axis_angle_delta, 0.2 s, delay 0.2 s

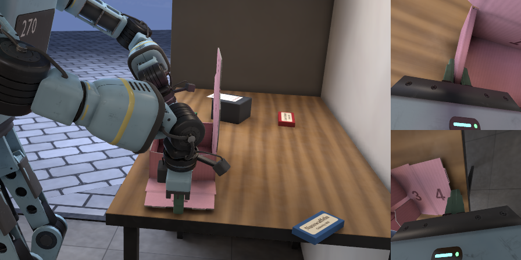R 493 -304 16, -1 27 -96, -1 -96 -27, 0. L 487 109 23, 48 2 -88, 4 -100 0, 9. Base. Camera 530 -1164 480, -1 95 -32, 100 3 5

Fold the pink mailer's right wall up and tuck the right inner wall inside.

right position: 0.1 1.3 3.3; rotation: 1.00 -0.01 0.00 6.3; gripper: 0.0
left position: 0.1 0.0 -0.7; rotation: 0.13 -0.96 0.25 1.9; gripper: 0.7
base: 0.0 0.0 0.0
